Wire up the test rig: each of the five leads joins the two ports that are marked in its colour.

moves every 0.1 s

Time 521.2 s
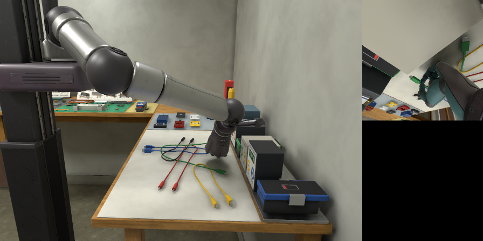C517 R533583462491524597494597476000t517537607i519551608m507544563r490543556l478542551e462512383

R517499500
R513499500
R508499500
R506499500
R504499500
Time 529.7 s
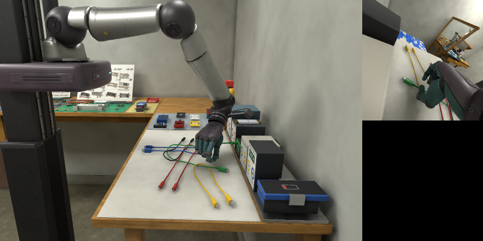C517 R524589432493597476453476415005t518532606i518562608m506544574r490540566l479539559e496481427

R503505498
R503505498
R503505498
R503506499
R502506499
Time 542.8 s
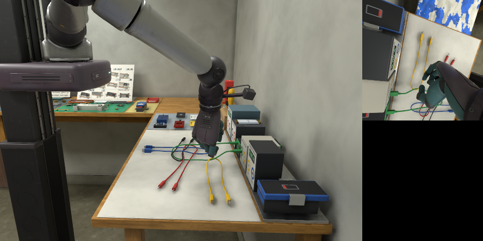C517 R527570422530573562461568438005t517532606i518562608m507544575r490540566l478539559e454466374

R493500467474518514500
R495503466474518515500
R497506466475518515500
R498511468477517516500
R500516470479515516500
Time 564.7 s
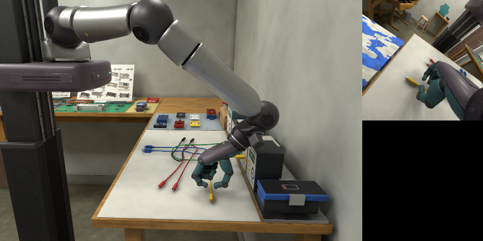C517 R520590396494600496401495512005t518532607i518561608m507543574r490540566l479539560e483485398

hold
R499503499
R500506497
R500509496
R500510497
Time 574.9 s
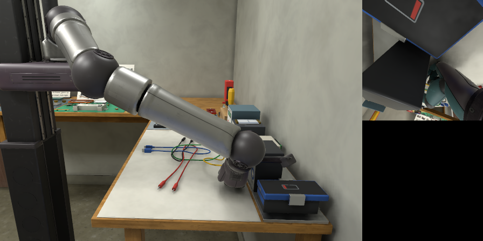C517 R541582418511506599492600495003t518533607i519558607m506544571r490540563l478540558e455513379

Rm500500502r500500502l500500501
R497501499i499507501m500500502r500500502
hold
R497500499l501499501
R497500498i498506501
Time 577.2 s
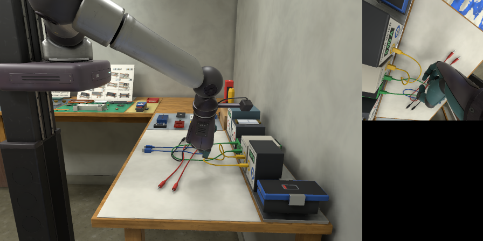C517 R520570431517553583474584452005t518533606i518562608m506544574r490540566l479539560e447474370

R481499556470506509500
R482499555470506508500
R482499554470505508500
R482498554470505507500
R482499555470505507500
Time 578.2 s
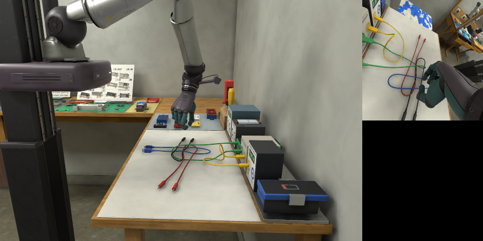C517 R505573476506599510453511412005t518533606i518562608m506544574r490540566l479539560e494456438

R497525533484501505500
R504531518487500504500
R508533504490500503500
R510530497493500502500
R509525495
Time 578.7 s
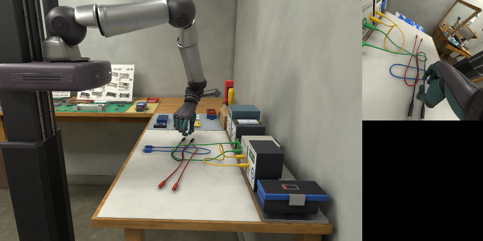C517 R507585484499599490453491412005t518533606i518562608m506544574r490540566l479539560e498473457

R507519495
R504512496
hold
hold
hold
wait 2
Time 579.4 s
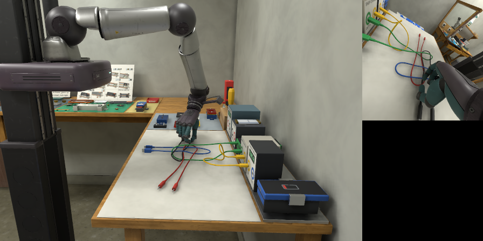C517 R509591482499599489453490412005t518533606i518562608m506544574r490540566l479539560e498478459

hold
R499499498
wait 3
R499499499
hold
R500499499
R502502499499499499500
R504505499
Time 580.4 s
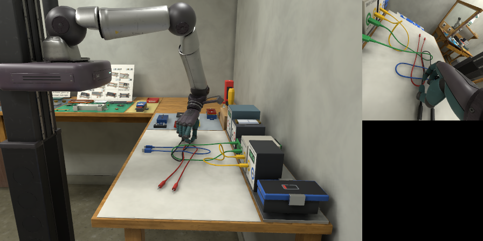C517 R509590482499599489453490412005t518533606i518562608m506544574r490540566l479539560e498478459

R503508499
R503509498
R501509498
R500508499
R499505499
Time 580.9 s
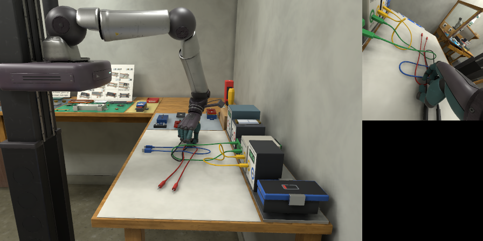C517 R510594482500599488453489412005t518533606i518562608m506544574r490540566l479539560e498481460

R499503499
R499501499
hold
Rt500504501i501495500
hold
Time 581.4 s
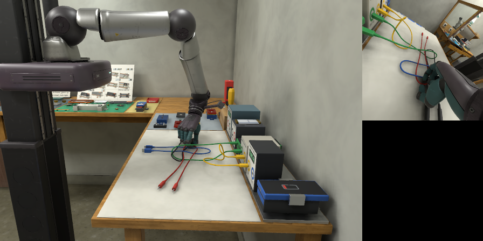C517 R510595482500599488453489412004t518534606i518561608m506544574r490540566l479539560e498482460

Rt500503500i501494500
Rt500502500i500494500
Ri500494499
Rt500502500i501494499
Rt500503499i501495498
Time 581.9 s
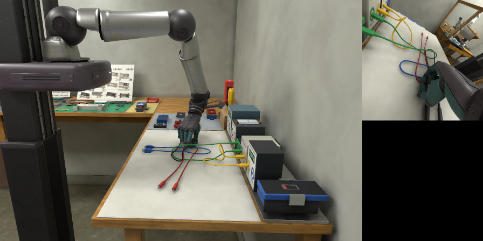C517 R510595482500599488453489412000t517537607i519553608m506544574r490540566l479539560e498482460

R499496499t500504499i501495498
R499494499t500503499i500498499
Rt501507496i501493496m500500499r500500499l500500499
Rt502513492i503487491m500500497r500500497l500500497
Rt502518488i504483487l501500497
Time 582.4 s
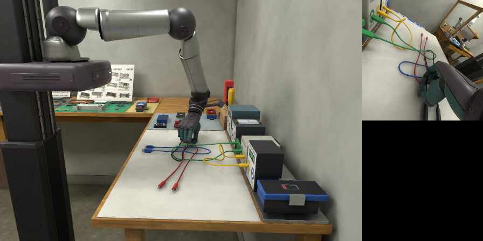C517 R510594482500599488454489412000t518538607i519551608m506544573r490540565l479539559e498481460

Rm500500497r500500497
Rm500500497r500500497l501501497
Rm500500497
Rm500500497r500500497l500500498
R500496501501500500500m500500497r500500497l500500498
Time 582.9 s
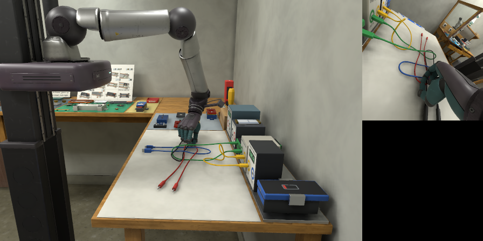C517 R510594482500599488453489412000t518539607i519551608m507544568r490540560l479540555e498481460

R500492505502499500500m500500497l500500498
R501489511503498499500m500500497r500501498l500501498
R502489517504497499500m500500497
R504490525504496499500m500501498r499501499l500501499
R506490532504496499500r499501499l500501499
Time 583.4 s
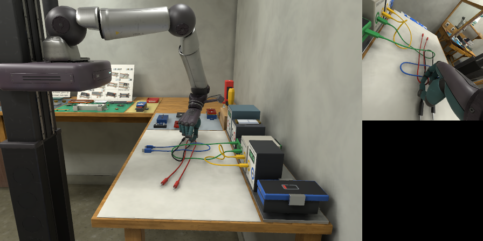C517 R512590487501600492456493410000t518539607i519551608m507544563r490541557l479541552e498478461

R508488541504496498500
R509485550504497498500r500501499l500501499
R509483556504497498500r500501499
R508481559504496499500
R507479559504496499500
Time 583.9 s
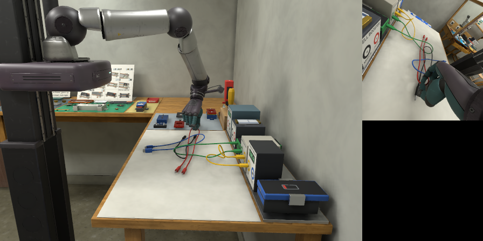C517 R516584509504600498461499408000t518539607i519551608m507545563r490542556l478542551e495479473

R506478559504496498500r500501500
R506476558504497498500
R505473557504497498500
R504470551504497498500
R502470544504496498500
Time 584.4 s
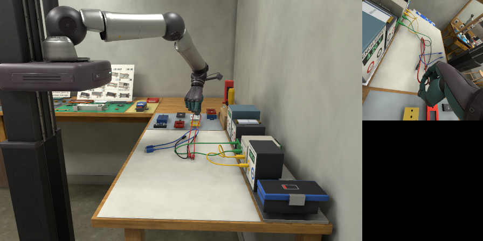C517 R519574535506600504466505406000t518539607i519551608m507545563r490543556l478542551e489480490

R502470536504496498500
R501469530504496498500
R501467527504496499500
R501465524504496499500
R500464523504497498500
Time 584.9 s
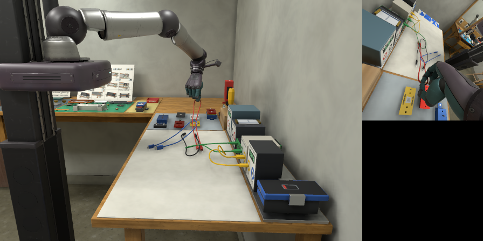C517 R520560549507599510472511405000t518539607i519551608m507545563r490543556l478542551e484477497

R500463521504497498500
R499463520505497498500
R500465518504496499500
R499471514504496499500
R499480510504496498500
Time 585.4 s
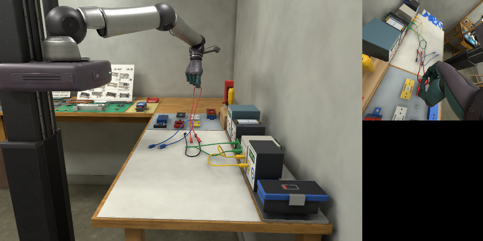C517 R520545558508598516477518404000t518539607i519551608m507545563r490543556l478542551e481470500

R499488505
R499494501502499499500
hold
hold
hold
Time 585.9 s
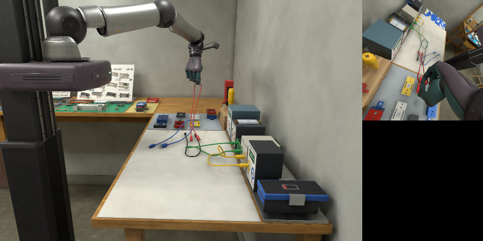C517 R520543560509598519479521404000t518539607i519551608m507545563r490543556l478542551e481468500

R499499499
R499498499
R498493496
R497487493
R496479490
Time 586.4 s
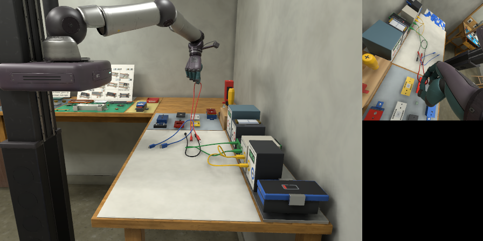C517 R520541559509598519479521404000t518539607i519551608m507545563r490543556l478542551e481467499

R495472488
R494464484
R492457481
R491452476
R490449473
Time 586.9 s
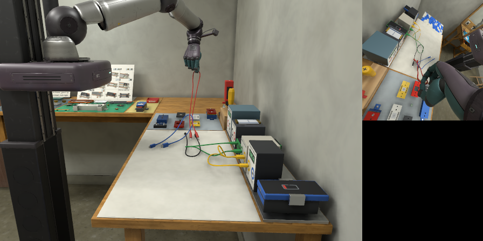C517 R518526553510598519479521404000t518539607i519551608m507545563r490543556l478542551e483454490

R490449469
R489449467500499500500
R489451463
R489453462e489462464
R489455460
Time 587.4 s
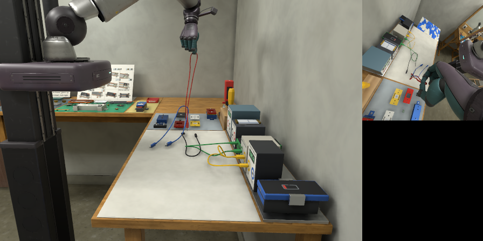C517 R514504538510598520480521404000t518539607i519551608m507545563r490543556l478542551e481437474

R488456459
R488457457
R488458457
R489461460
R490465465
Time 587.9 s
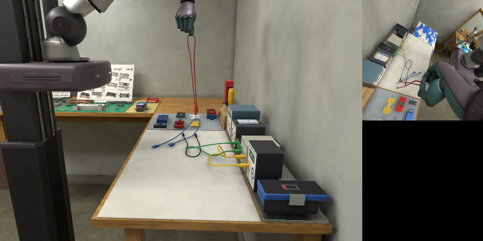C517 R509486521510598520480521404000t518539607i519551608m507545563r490543556l478542551e473422457

R492472472
R494480479
R496488488
hold
hold
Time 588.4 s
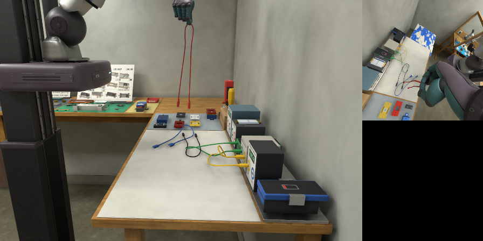C517 R507478513509598519480521404000t518539607i519551608m507545563r490543556l478542551e468417451

hold
hold
R499499498
hold
hold
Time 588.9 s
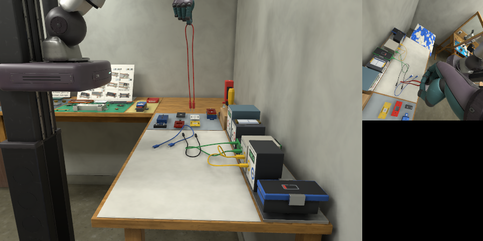C517 R507478513509598519480521404000t518539607i519551608m507545563r490543556l478542551e468417451

hold
hold
hold
hold
hold
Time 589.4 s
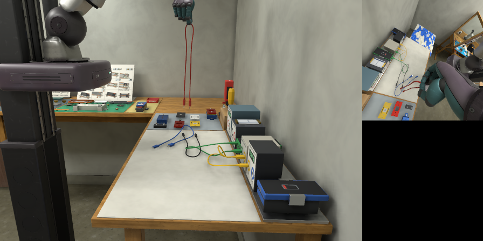C517 R507478513509598519480521404000t518539607i519551608m507545563r490543556l478542551e468417451

hold
hold
hold
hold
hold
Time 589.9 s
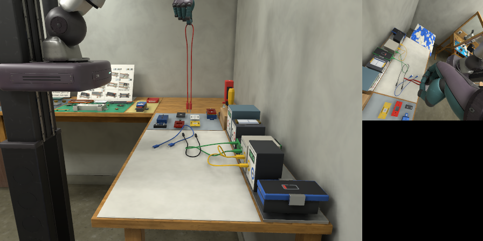C517 R507478513509598519480521404000t518539607i519551608m507545563r490543556l478542551e468417451

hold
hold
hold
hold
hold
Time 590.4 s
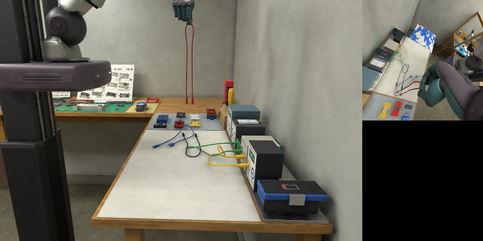C517 R507478513509598519480521404000t518539607i519551608m507545563r490543556l478542551e468417451

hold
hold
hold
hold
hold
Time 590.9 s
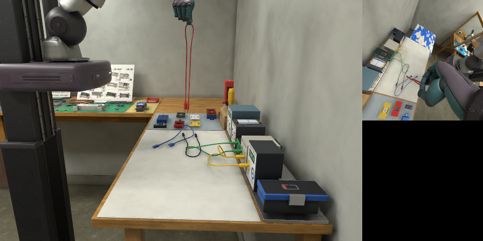C517 R507478513509598519480521404000t518539607i519551608m507545563r490543556l478542551e468417451

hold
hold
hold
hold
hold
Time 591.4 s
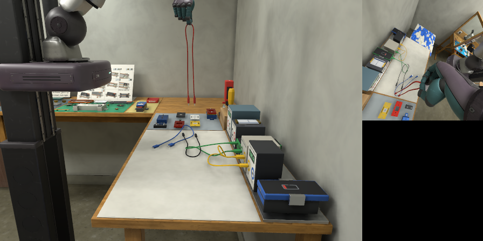C517 R507478513509598519480521404000t518539607i519551608m507545563r490543556l478542551e468417451

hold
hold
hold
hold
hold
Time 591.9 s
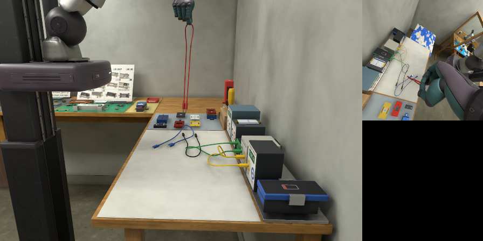C517 R507478513509598519480521404000t518539607i519551608m507545563r490543556l478542551e468417451

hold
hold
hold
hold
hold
